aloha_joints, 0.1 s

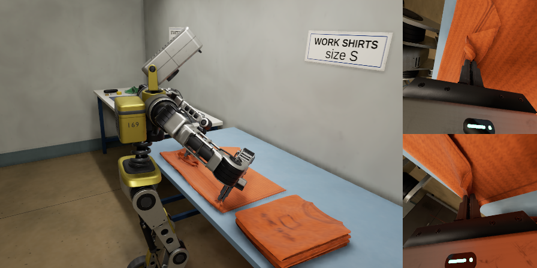R joints 45 56 -72 108 -96 105 -13, 257 -271 36, -57 -9 -82, 75 -46 -47, 4. L joints 72 51 -104 107 102 -82 -19, 264 202 38, -56 -9 -82, 77 30 -56, 4. Torso joints 442. Base. Camera -236 -1246 724, 35 87 -34, 93 -37 2
[1.254, 0.892, -1.821, 1.868, 1.783, -1.425, -0.325, 0.03, 0.789, 0.979, -1.250, 1.884, -1.671, 1.834, -0.220, 0.03, 0.442, 0.000, 0.000, 0.000]

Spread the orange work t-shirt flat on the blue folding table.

[1.261, 0.898, -1.813, 1.871, 1.802, -1.439, -0.330, 0.01, 0.789, 0.983, -1.248, 1.890, -1.670, 1.833, -0.231, 0.01, 0.443, 0.000, 0.000, 0.000]
